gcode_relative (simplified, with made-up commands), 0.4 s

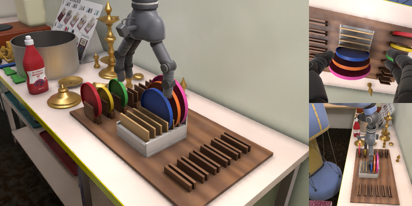R 680 16 170, -1 -1 -100, -60 80 0, 127, tips 0 -76 176, 15 73 178, -15 74 178. Camera 580 -655 471, 16 87 -47, 98 -18 0

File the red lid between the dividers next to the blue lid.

G91 G1 X-72.2 Y48.5 Z8.3 A0.1 B-0.3 C0.0 S118.9
M100 (thumb) 0.0 1.4 0.4
M100 (index) 0.0 -3.3 0.3
M100 (middle) 0.0 -3.0 1.0
